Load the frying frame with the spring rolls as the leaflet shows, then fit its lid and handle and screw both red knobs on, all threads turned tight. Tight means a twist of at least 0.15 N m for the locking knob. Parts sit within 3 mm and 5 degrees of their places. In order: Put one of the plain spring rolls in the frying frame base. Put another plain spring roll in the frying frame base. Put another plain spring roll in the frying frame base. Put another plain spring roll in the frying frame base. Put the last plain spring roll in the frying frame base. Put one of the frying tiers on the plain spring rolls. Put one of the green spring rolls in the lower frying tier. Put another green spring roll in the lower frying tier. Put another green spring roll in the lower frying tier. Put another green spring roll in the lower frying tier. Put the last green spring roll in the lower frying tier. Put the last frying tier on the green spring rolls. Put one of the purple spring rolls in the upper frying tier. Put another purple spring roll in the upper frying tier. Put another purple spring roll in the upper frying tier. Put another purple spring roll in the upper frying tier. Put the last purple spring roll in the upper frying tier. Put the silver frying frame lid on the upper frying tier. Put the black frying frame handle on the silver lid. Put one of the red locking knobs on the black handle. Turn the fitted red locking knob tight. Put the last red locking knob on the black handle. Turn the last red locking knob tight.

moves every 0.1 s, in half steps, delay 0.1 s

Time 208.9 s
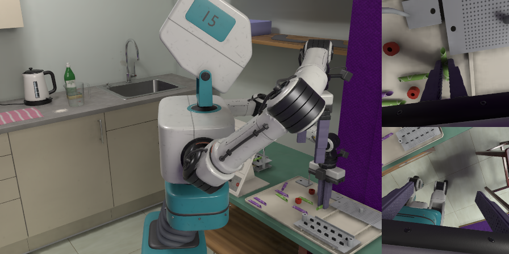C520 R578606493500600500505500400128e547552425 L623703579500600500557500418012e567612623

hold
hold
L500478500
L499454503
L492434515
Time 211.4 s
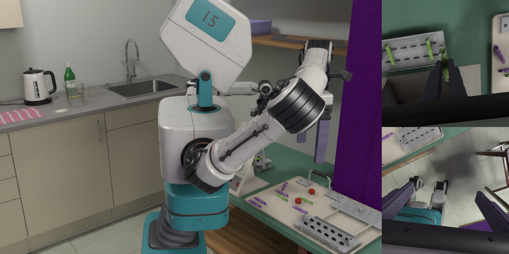C520 R578606493500600500505500400128e547552426 L578671665501600500558500418012e502604663

L453492589
L456500584
L463508573
L476516550
L487520525
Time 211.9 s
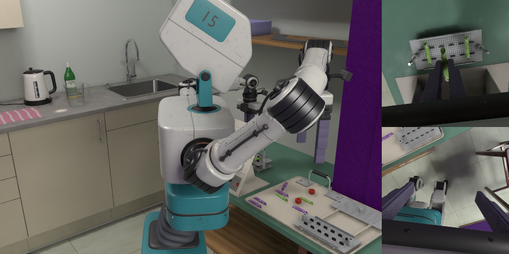C520 R578606493500600500505500400128e547552426 L565670689500600500558499418012e495605663

L494514508
hold
hold
hold
hold
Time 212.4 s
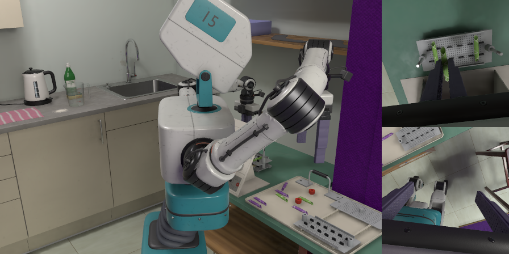C520 R578606493500600500505500400128e547552426 L564672692500600500558500418012e494606663

L503522501
L503548501
L503570501
L502580499
L500568500
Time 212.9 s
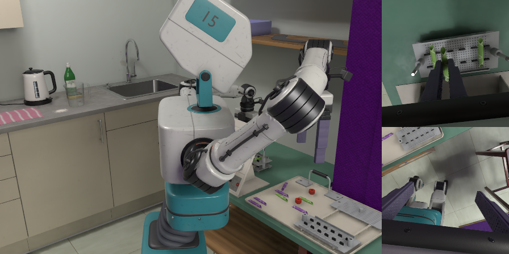C520 R578606493500600500506500400128e547552426 L564684692500600500558500418012e495606663

L500546500
L500526500
L500514500500500500506
L500506500
hold
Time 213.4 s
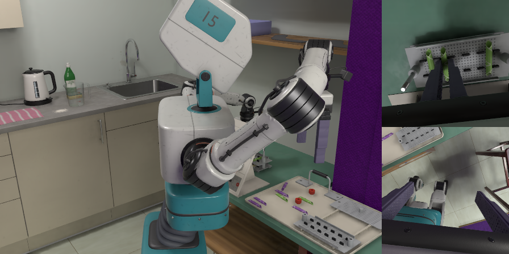C520 R578606493500600500505500400128e547552426 L564694692500600500558500418012e498606663

hold
hold
hold
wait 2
L500478500
L504454499
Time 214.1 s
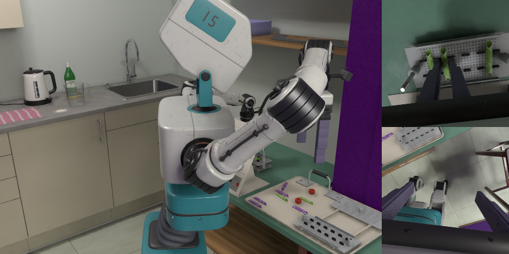C520 R578606493500600500505500400128e547552426 L564694692500600500558500418018e498606663

L515444489500504500500
L530448477500512500500
L556464459500524500500
L576484443500534500500
L583498437501540502500
